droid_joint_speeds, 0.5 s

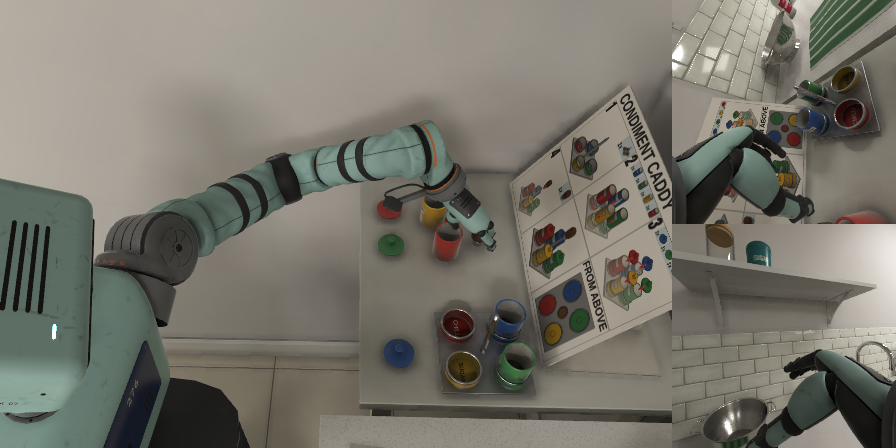R joints 9 131 22 139 -152 55 -40, 461 -207 347, 68 53 -51, 73 -58 37, 81, tips 13 -10 103, 18 89 104, 3 89 105. L joints 35 63 5 104 95 -102 11, 528 403 140, 21 28 -94, -81 58 -1, 38, tips 13 -5 104, 13 -74 105, 5 -37 62. Torso joints 245. Base. Camera 387 -188 874, -9 63 -77, 99 13 -2

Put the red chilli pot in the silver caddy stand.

[-0.02, 0.00, 0.00, 0.00, -0.01, 0.00, 0.01, 0.00, 0.000, 0.000, 0.000, 0.000, 0.000, 0.000, 0.000, 0.000, 0.000, -0.42, -0.07, 0.36, -0.10, -0.01, 0.14, -0.45, 0.52, 0.000, 0.000, 0.000, 0.000, 0.000, 0.000, 0.000, 0.000, 0.000, 0.002, 0.000, 0.000, 0.000]
